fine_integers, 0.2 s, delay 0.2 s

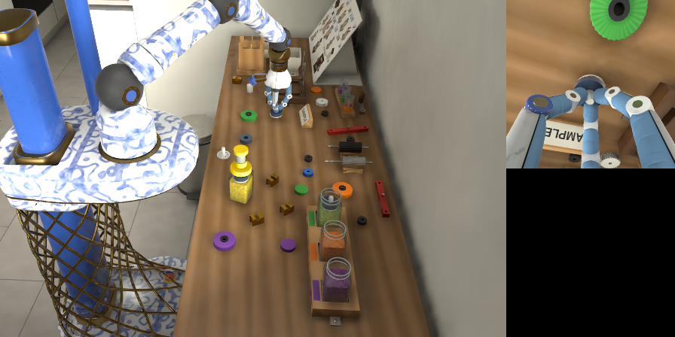R 446 440 46, 0 0 -100, 19 98 0, 7, tips 0 -12 147, 10 7 147, -8 5 146. Base. Camera 415 -1000 943, -3 77 -63, 100 4 1
44584,43953,4551,2956,31258,2,677,0,-1246,14652,977,681,14660,-827,522,14606,0,0,0

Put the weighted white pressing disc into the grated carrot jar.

45867,37996,10059,2959,31260,-2,0,0,-239,14189,-223,-275,13908,223,-179,13956,-5,-1,-1
